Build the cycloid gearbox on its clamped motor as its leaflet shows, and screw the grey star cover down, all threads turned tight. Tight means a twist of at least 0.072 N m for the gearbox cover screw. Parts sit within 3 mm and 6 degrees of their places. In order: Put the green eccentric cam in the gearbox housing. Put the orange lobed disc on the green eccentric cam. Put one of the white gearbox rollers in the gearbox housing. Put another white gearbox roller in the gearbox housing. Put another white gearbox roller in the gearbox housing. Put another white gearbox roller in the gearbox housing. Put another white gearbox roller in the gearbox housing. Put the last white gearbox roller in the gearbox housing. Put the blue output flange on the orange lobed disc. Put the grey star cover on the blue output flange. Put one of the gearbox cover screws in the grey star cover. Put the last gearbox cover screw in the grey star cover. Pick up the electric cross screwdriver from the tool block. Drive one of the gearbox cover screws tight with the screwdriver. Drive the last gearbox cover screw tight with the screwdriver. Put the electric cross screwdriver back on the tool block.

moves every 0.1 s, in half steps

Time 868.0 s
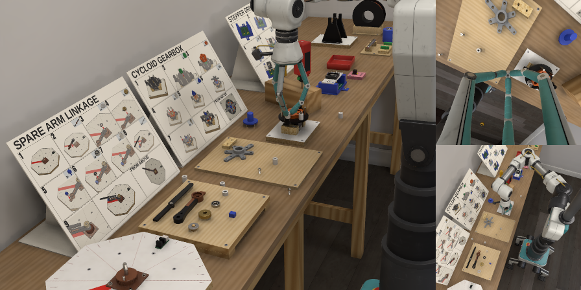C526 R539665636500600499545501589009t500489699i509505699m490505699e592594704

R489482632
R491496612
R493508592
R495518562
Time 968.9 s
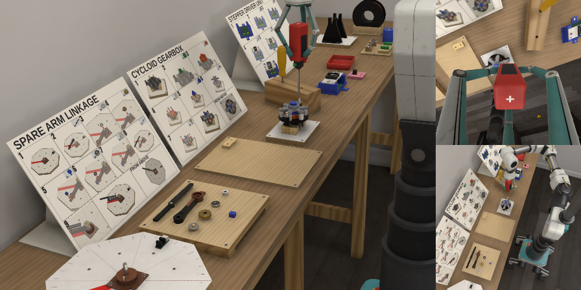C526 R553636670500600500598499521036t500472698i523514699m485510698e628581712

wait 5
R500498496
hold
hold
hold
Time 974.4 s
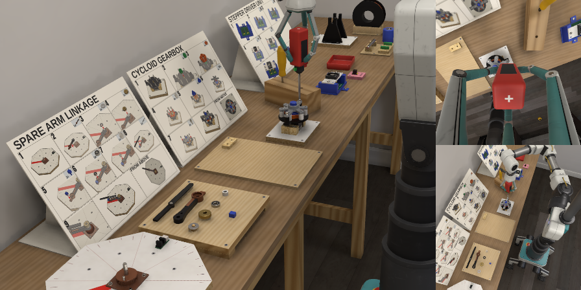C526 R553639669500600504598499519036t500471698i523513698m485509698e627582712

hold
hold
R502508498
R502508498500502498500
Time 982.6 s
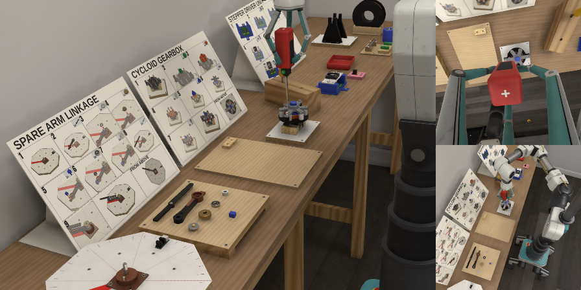C526 R542634647499600502592500538034t500468698i524510698m489507698e605577708

R493524481
hold
R502504496i461465476m524479486
hold
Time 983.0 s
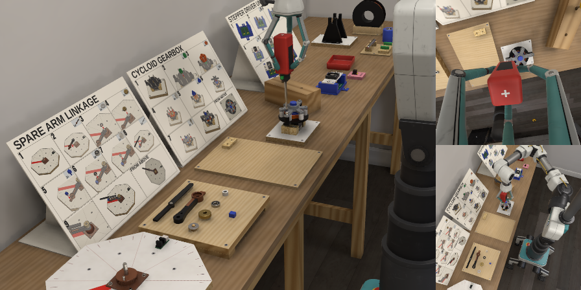C526 R542636646499600501594501535034t500468698i524510698m489506698e603578708

hold
Rm523479487
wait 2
R501498492502516502500
R501500488504530502500
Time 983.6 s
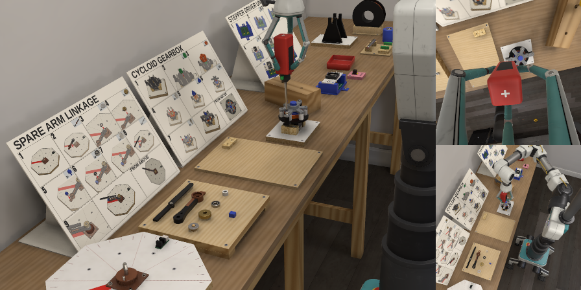C526 R542637646498600501595501531034t500468698i524510698m488506698e603579708

R503500486506540504500t501540486i460465476m522479487
R503500486506542504500
R503500488504532504500
hold
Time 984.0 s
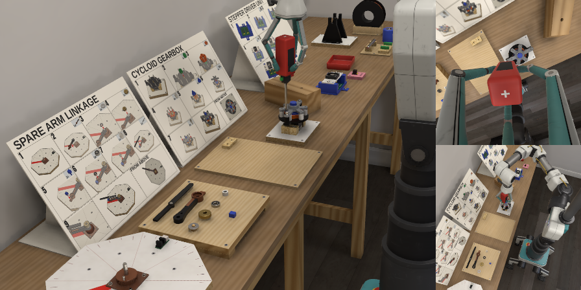C526 R542637644497600504599503510034t500468698i523510698m488506698e602578707

Rt501541486m521479488
R502496496500502500500
hold
hold
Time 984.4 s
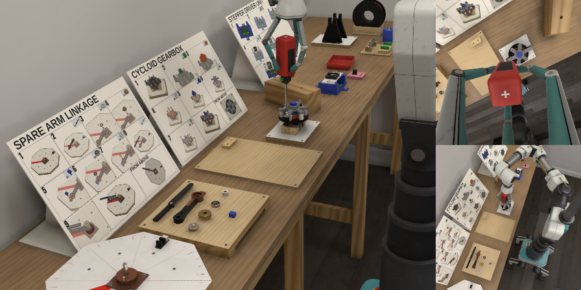C526 R542638644497600504600503509034t500468698i523510698m488505698e601578707

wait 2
R500498496t501541486i461466477m520479488
R502500496
R502502496
R502502496
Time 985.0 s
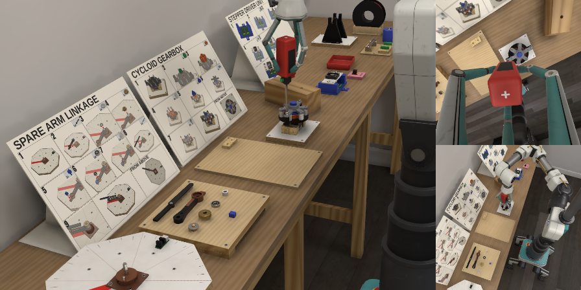C526 R543638644497600504600503509034t500468698i523510698m487505698e602578707

R502502496
R500502496
R500502496
R500502496t501541486m519478489
hold
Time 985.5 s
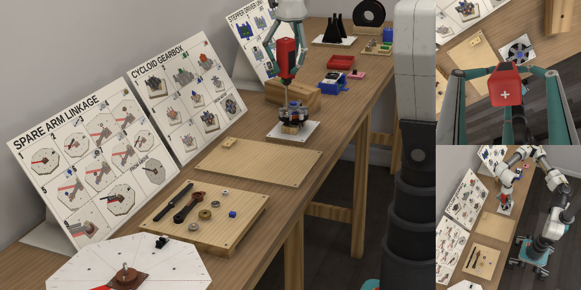C526 R543639644497600504600503509034t500468698i523510698m487505698e602578707

R500496498
hold
hold
hold
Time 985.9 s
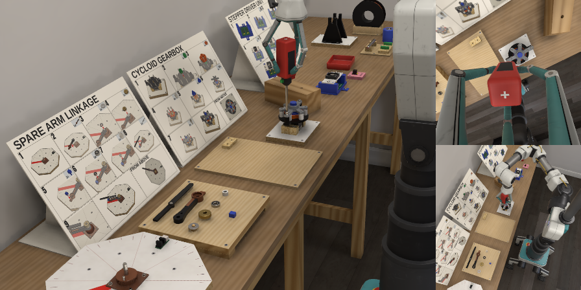C526 R543639644497600504600503509034t500468698i522511698m486505698e602578707

hold
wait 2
R502500496
R500504496
R500506496
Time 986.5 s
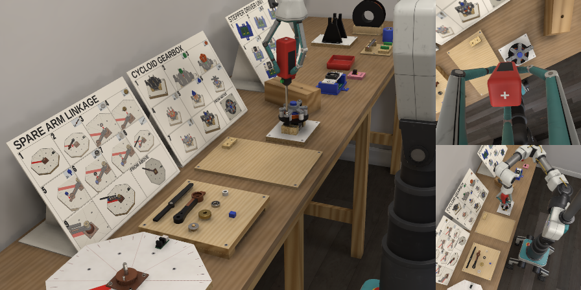C526 R543639644497600504600503509034t500468698i521511697m486505698e602579707

R500508498500502500500
hold
hold
hold
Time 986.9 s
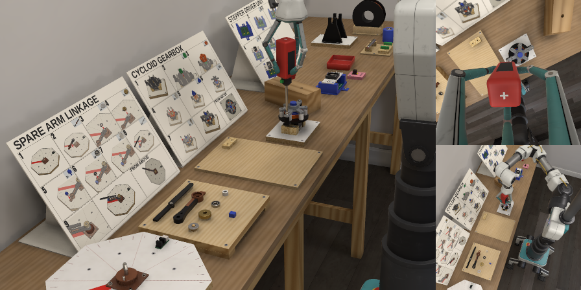C526 R542639644497600504600503508034t500468698i521511697m486504698e602579707

hold
R500506498500502500500
hold
R500506498
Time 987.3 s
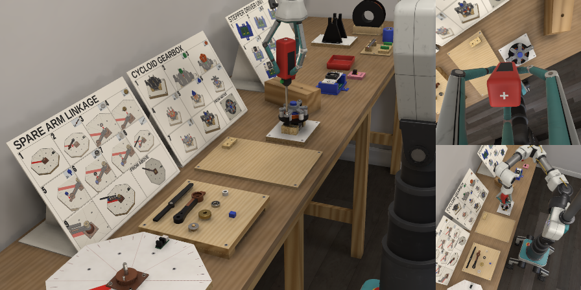C526 R542639644497600504600503507034t500468698i521511697m486504698e602579707

Rt501541485m520480489
hold
hold
R500508496502502500500
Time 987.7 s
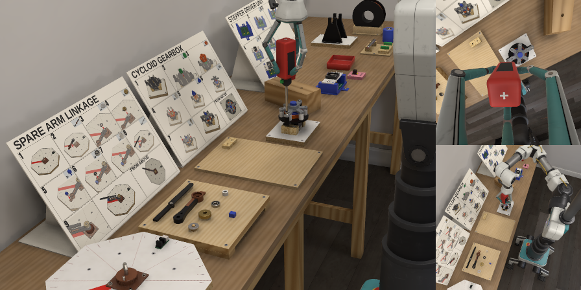C526 R542640644497600504600503507034t500468698i521511697m486504698e602579707

hold
hold
R500506498500502498500
hold
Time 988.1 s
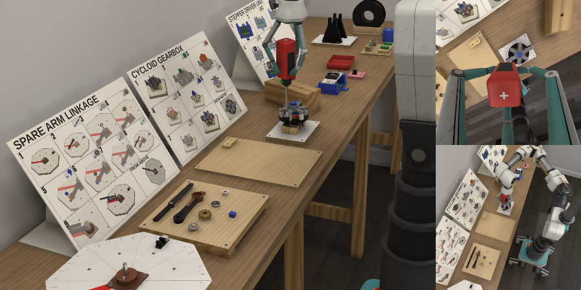C526 R542640644497600505600503506034t500468698i521511697m486504698e601579707

hold
R502508498500502500500
hold
R502506498t501542485i464465479
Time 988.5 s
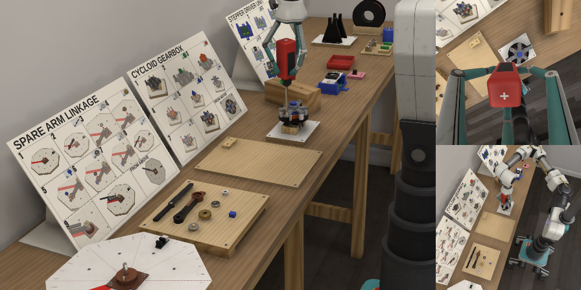C526 R543640644497600505600503505034t500468698i521511697m486504698e601579707

hold
R500506498
R500508498500502500500
hold
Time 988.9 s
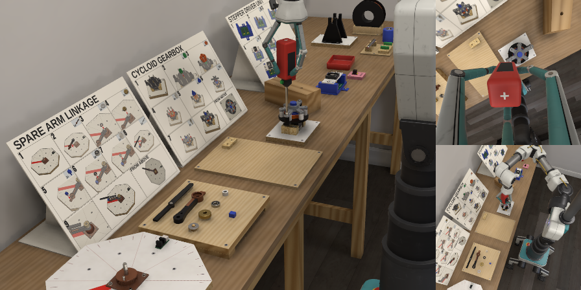C526 R543640644497600504600503504034t500468698i521511697m486504698e602579707

hold
hold
R500506498
hold
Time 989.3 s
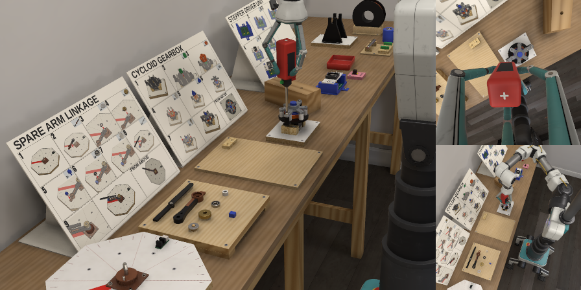C526 R543640644497600504600503504034t500468698i521511697m486504698e602579707

R500506498500502498500
R500508498
Rt501542485m521481489
hold
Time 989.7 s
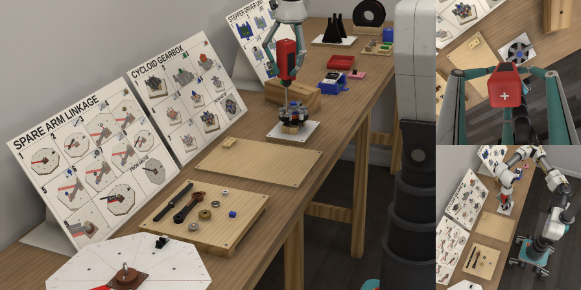C526 R542640644497600504600503503034t500468698i521511697m486504698e601579707

hold
hold
hold
hold
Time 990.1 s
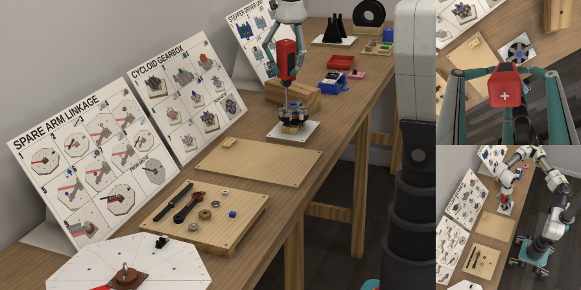C526 R542640644497600504600503503034t500468698i521511697m486505698e601579707

R502504498500502500500
hold
hold
hold
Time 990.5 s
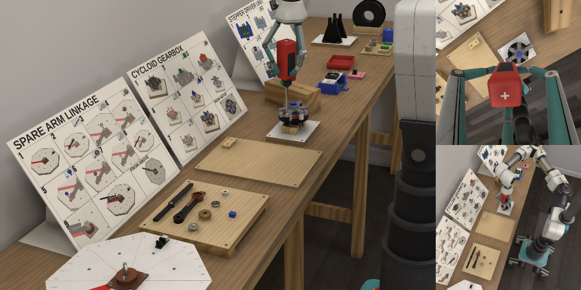C526 R543640644497600504600503502034t500468698i521511697m486505698e602579707

hold
R500504498502502500500
hold
hold
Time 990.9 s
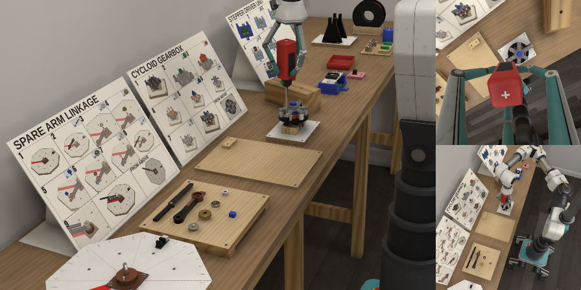C526 R543640644497600505600503502034t500468698i523510698m488506698e601579707

R500496498500500500500
Rt501541485i458468478m515477490
Rt501541485i453471477m510475491
Rt501541486i449475477m505473492
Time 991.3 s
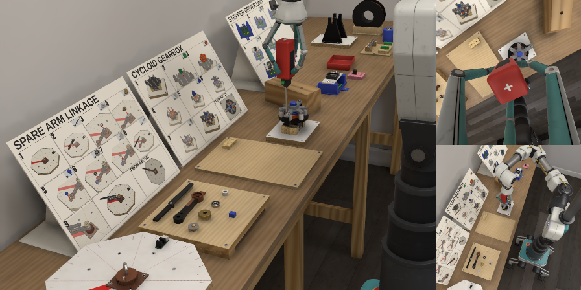C526 R543640644497600505600503504036t500470697i535503699m498509696e601579707

Rt502540486i446478476m502471492
Rt502539486i443479475m502469491
Rt500536488i440483475m527475479
R498496498500502500500
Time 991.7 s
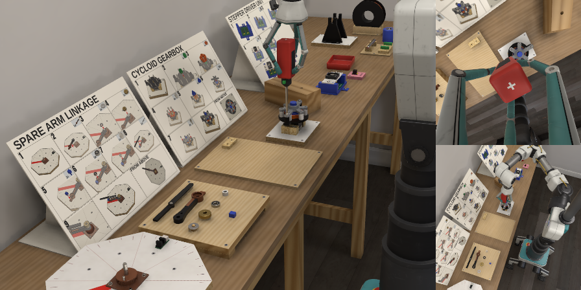C526 R543640644497600504600503505037t500471697i536504700m500510696e602579707

R500496498500496500500
R502496500500486500500
R504496500500476500500
R504496500500468500500
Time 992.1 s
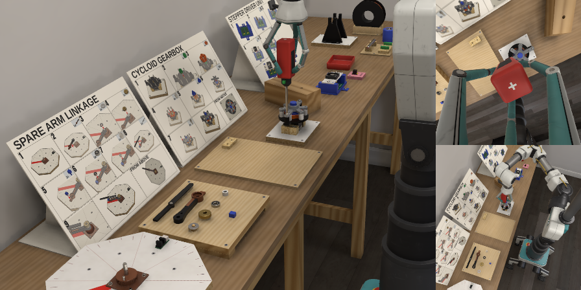C526 R543640644496600504599503512036t500473697i535507700m500512695e602580708

R504496498500466500500i443479475m526474480
R504496498500470500500i445477475m529474479
R502496498500480500500i447475476
Ri449473476m532475478
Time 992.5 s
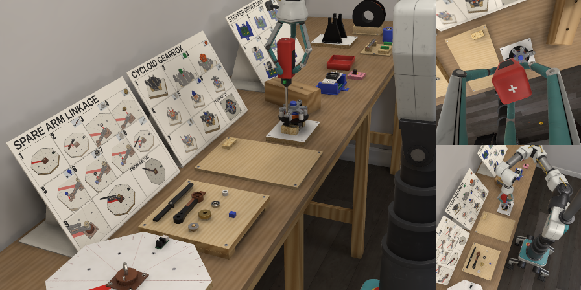C526 R543640645496600504596503528035t500473697i532509700m497511696e603580708

hold
Rm532476478
hold
Ri449473477m532477479
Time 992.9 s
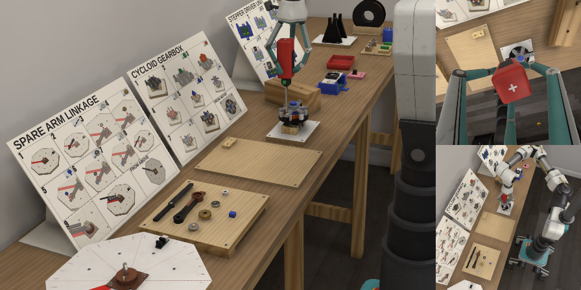C526 R543640645496600504595503530035t500473697i533508700m498511695e603580708

R504480500
R507458511500504500500
R515444539502512500500i448472476m531477479
R526444574502520498500
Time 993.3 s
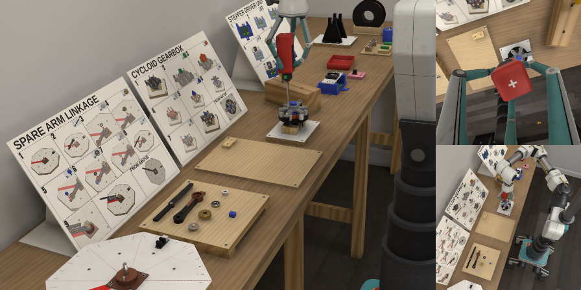C526 R544636647496600504596503528036t500473697i534507700m499512695e606579708

R535456611504528498500
R545468638504532498500m529478481e625504522
R550482653506536498500e631508515
R553494659506536498500e632512509
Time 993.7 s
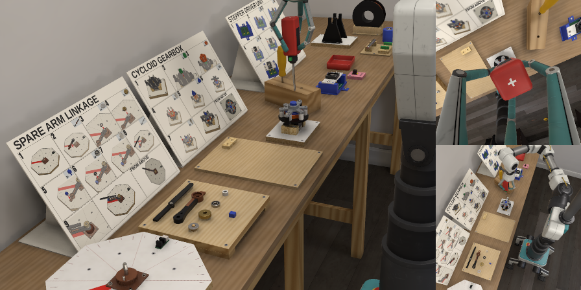C526 R550630668498600506599502511037t500473697i535506700m500512694e623579712

R552506653506536498500
R547518640506534498500
R539528618506530500500
R533538593506524500500
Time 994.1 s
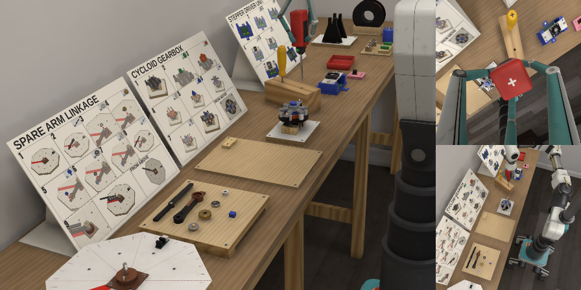C526 R558633692500600508600501492037t500473697i535506700m500512694e640582712

R521540562506518500500
R513540533506512500500
R505528512t499534488i446472475
R502514502
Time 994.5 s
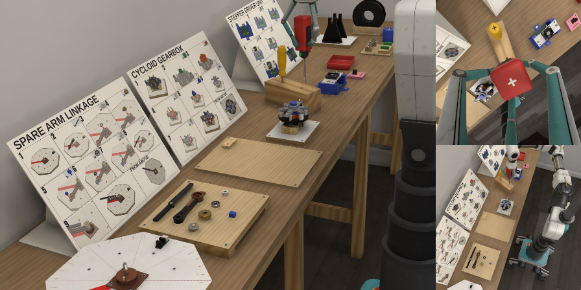C526 R561640701500599511599501484037t500473697i535506700m501512694e646584711

hold
Rt499534488m527479482
hold
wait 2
R500496496502502500500
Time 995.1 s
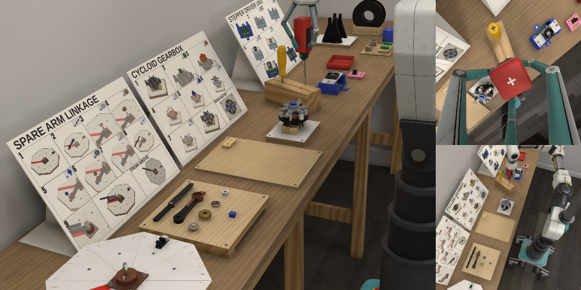C526 R561641701500599511599502483038t500473697i536505700m501512694e646585711

R498500498504506502500
R496502500506508504500
R494504502505510506500
R494504502505512506500
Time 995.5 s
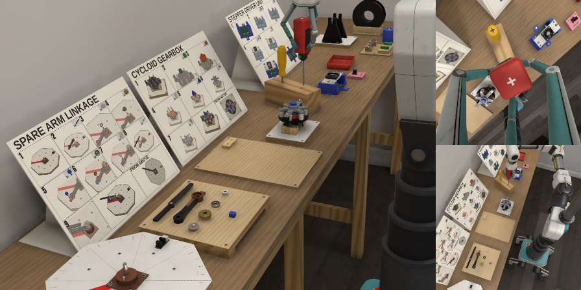C526 R560642702499599513598504479038t500473697i536505700m501512694e646585711

R494506502505512506500
R492506501507512507500
R494506502507510507500
R496506500t499534488i445474475m526479483
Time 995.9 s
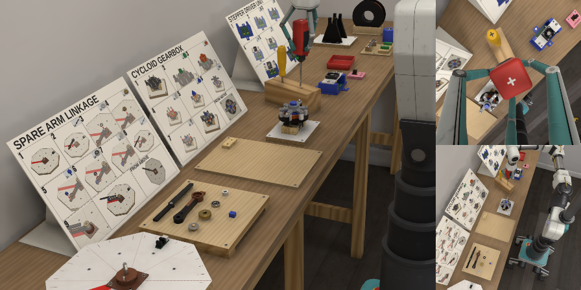C526 R559644703496598517596508473038t500473697i536505700m501512694e647585711

R498506500504504502500
R500506498
R500506496
R500506496
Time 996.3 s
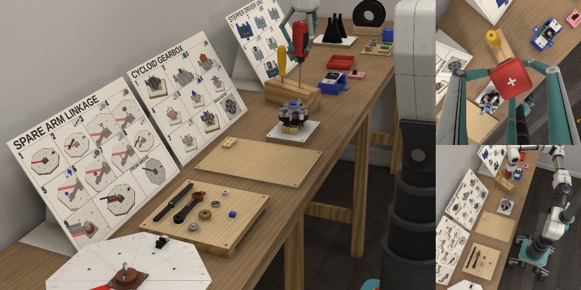C526 R558645703496598518595509472038t500473697i536505700m502512694e647585711

R500494496
R500494498
Ri444474475m525478484
hold
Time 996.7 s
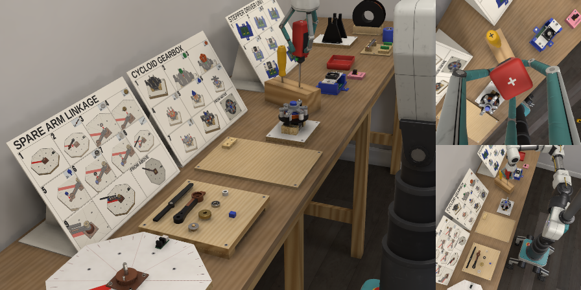C526 R558645703496598518596509472038t500473697i536505700m502513694e647586711

hold
hold
R502490496
R502484496500500500500
hold
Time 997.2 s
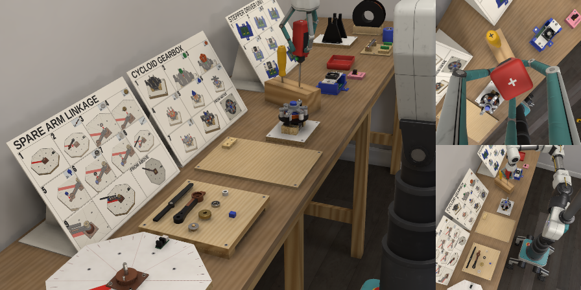C526 R558644703496598518596509472038t500473697i536505700m502513694e647585711

R500488496
hold
hold
hold
R500496494
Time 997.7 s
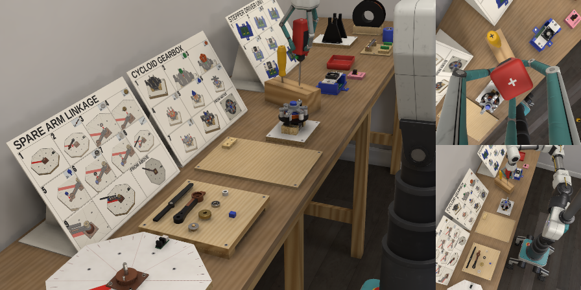C526 R558644703496598518596509472038t500473697i536505700m502513694e646585711

R503500490
R503502490500498500500
R503504492
R502504494
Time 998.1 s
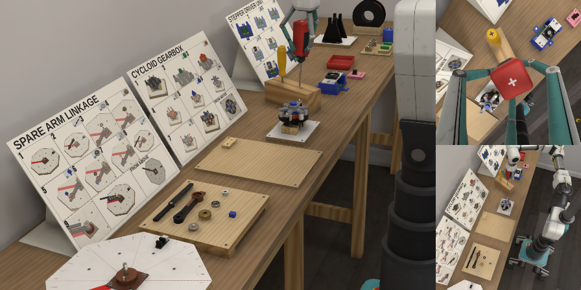C526 R559645702496598517596509472038t500473697i536505700m502513694e647585711

R502506494
R500506496
R500504496
R500494496m524477484
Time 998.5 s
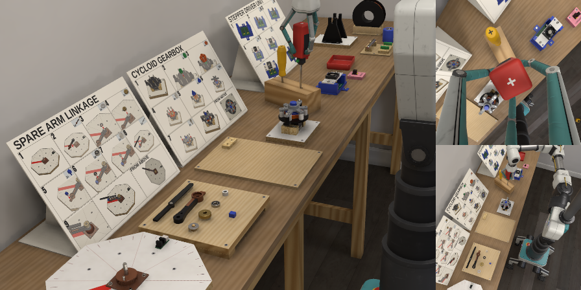C526 R559646702496598517596509473038t500473697i536505700m502513694e647586711

hold
hold
hold
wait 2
R500490496
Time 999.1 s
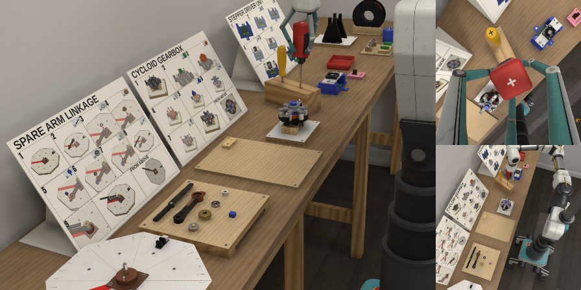C526 R559645702496598517596509473038t500473697i536505700m501512694e647586711

R500484496
hold
hold
hold
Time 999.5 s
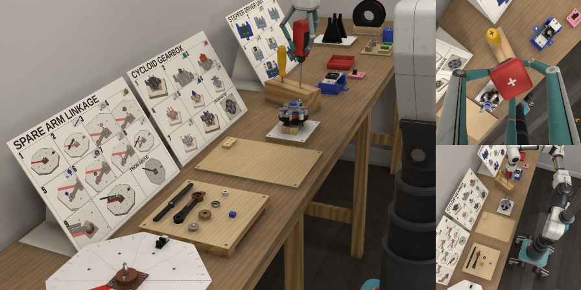C526 R559644702496598517596509473037t500473697i536505700m501512694e647585711

hold
R500494498
R500496502
R498498506
R497500508
R497502508502500500500
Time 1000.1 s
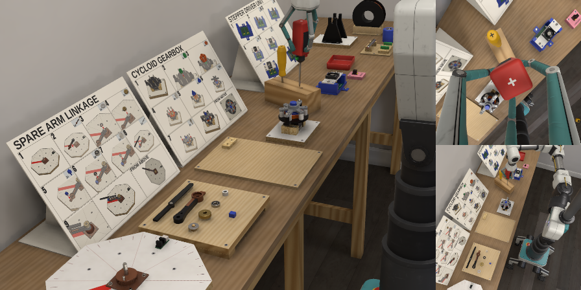C526 R558644703496598517596509473037t500473697i536505700m501512694e647586711

R498504504
R500506500
R500506496
R500494496
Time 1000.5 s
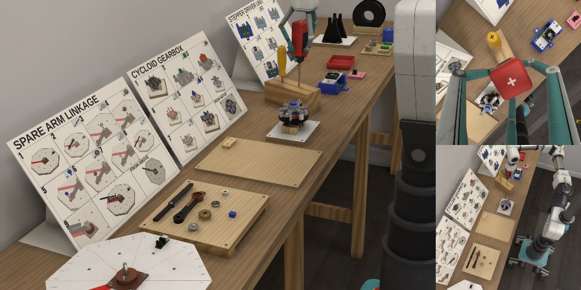C526 R558645704496598518596509473038t500473697i536505700m501512694e647586711

R500494498
hold
hold
hold
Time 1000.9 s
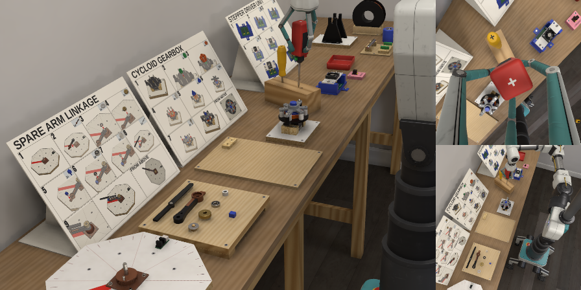C526 R558645704496598518596509473037t500473697i536505700m501512694e646586711

hold
R500490496
R500484496
R500484496
hold
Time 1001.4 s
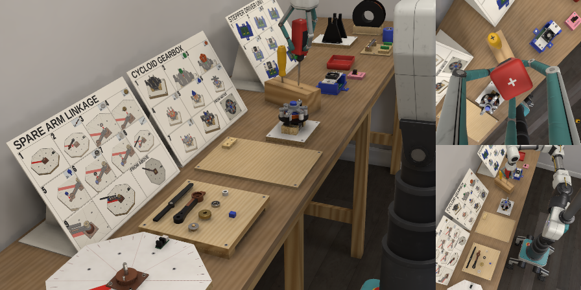C526 R558644704496598518596509473037t500473697i536505700m501512694e646586711

hold
hold
Rt499534488i444474474m523478485
R501498492
R499500488
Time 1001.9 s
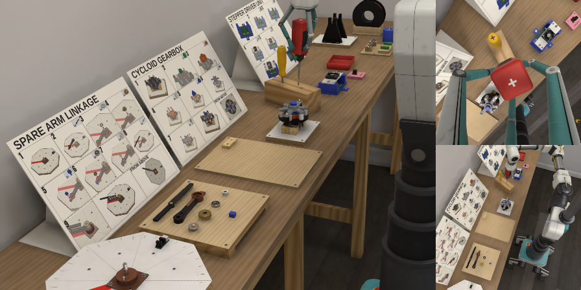C526 R558644704496598518596509473037t500473697i536506700m501513695e646586711

R497502486
R499502490
R498504494
R500504496
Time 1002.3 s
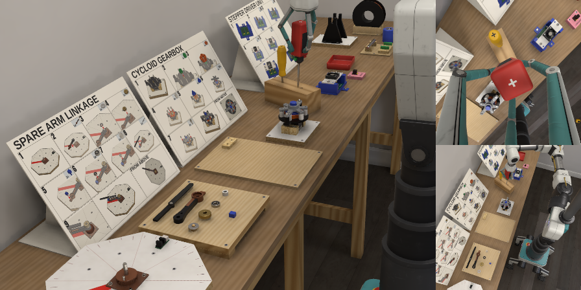C526 R557645703496598518596509473037t500473697i536506700m501513695e646586711

R500506496
R500496496
hold
hold
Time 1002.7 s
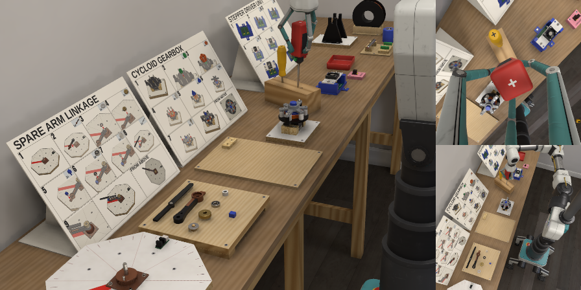C526 R557645703496598518596509473037t500473697i536506700m501513695e645586711

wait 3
R502490498
R502484498i445472474
hold
hold
